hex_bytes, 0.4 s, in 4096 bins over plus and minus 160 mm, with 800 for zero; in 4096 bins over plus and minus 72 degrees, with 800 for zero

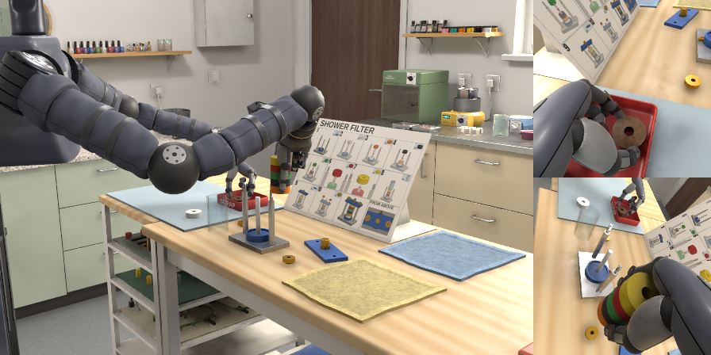R 27 328 1335, -14 99 -1, -9 0 100, 35, tips 15 21 124, 24 71 125, 7 71 125, -10 43 56, -22 42 51. L -92 480 1794, -16 85 -50, -96 -1 29, 25, tips 15 -20 124, 15 -74 125, 6 -45 63, -10 -43 56, -22 -42 51. Base. Camera 1370, 0 23 97, 100 2 0

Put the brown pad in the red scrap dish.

800800800800800800C9480C8017FF8008008008008008008008008008008008007C78068577F880380CBA37FA89F8197F0752819800800800800800800800800800800800800
